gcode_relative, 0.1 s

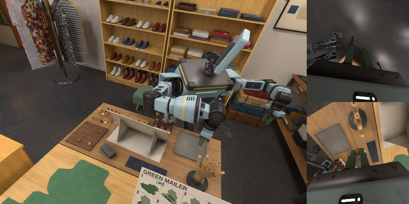R 502 -222 1098, -3 -3 -100, 72 -69 0, 14. L 386 392 1030, 1 -1 -100, 100 -3 1, 23. Base. Camera 893 -645 1703, -75 26 -60, 26 96 10

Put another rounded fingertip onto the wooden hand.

T1 G91 G1 X6.4 Y4.6 Z0.8 A0.0 B0.0 C0.0 S0.4
